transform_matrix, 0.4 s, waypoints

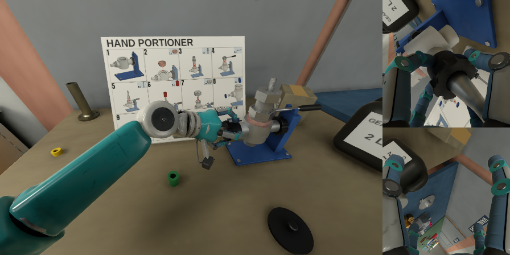R 432 -428 1231, 72 -27 -64, 48 -48 74, 126, tips 0 -73 123, 72 0 123, 0 72 123, -72 0 123. L 455 -96 1013, 42 -82 -40, -34 26 -90, 51, tips 0 39 123, 29 0 123, 0 -25 123, -34 0 123. Base. Head 2 37. Camera 162 3 1238, 80 3 -60, 4 -100 0
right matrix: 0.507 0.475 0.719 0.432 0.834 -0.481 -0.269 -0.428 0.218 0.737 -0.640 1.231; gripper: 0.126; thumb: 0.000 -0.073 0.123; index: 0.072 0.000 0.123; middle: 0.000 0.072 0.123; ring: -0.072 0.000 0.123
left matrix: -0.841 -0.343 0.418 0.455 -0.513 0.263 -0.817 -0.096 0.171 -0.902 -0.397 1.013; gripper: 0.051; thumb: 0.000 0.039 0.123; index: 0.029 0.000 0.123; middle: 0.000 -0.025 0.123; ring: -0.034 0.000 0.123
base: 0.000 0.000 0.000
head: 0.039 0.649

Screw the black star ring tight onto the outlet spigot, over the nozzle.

right matrix: 0.507 0.475 0.719 0.432 0.834 -0.481 -0.270 -0.428 0.218 0.736 -0.640 1.231
left matrix: -0.751 0.259 0.607 0.450 -0.490 0.397 -0.776 -0.097 -0.442 -0.881 -0.172 1.009; gripper: 0.036; thumb: 0.000 0.025 0.119; index: 0.007 0.000 0.114; middle: 0.000 -0.003 0.113; ring: -0.015 0.000 0.116
